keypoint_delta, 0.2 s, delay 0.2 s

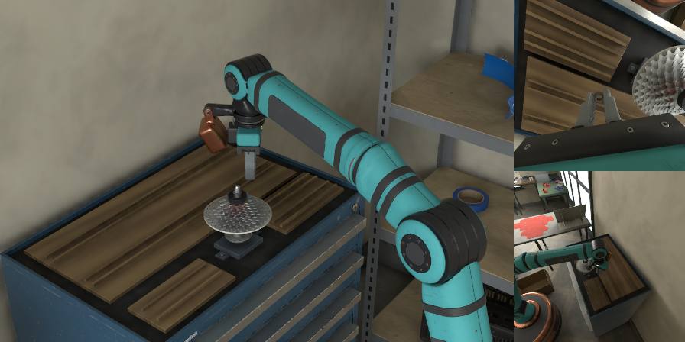R -22 970 1584, 0 100 0, -6 0 -100, 16. Camera 1073, 0 52 85, 100 1 0

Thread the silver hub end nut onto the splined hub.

R489462445492500482508499516
